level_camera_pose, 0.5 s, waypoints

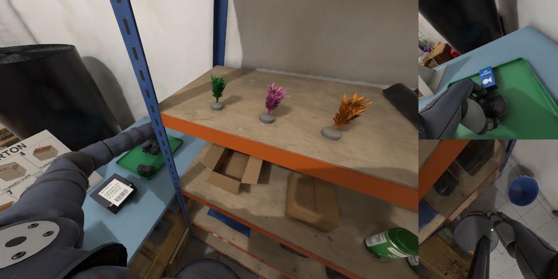R 376 590 -157, -83 47 29, 47 88 -8, 30, tips 56 104 74, 27 144 97, 4 153 102, -18 145 97, -40 122 85. L -319 596 569, 13 98 15, 98 -10 -18, 37, tips 16 -17 125, 20 -69 125, 4 -69 125, -12 -68 122, -28 -66 109. Base. Head 17 43. Camera 1401, 0 68 73, 100 0 0
R594647211417547529547588492030t500500500i500500500m500500500r500500500l500500500 L420649392513598515598490482037t500500500i500500500m500500500r500500500l500500500 B500500500 E500500

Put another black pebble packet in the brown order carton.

R594647211417547529547588492029t500500501 L419632390515598512594489469022t500477495i500513497m500506498r501504499l500501500
